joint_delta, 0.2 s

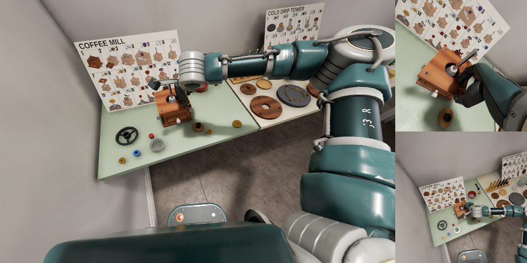R joints 103 30 -103 112 62 -67 75, 531 27 120, 0 0 -100, 96 27 0, 31, tips 13 22 125, 24 69 125, 6 68 125, -10 41 66, -21 39 59. Torso joints 566. Base. Camera 124 -7 514, 54 -4 -84, -7 -100 0

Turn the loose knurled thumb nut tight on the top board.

R506541493544492500505496t503503500i500500500m500500500r500500499l500500500 B500500501
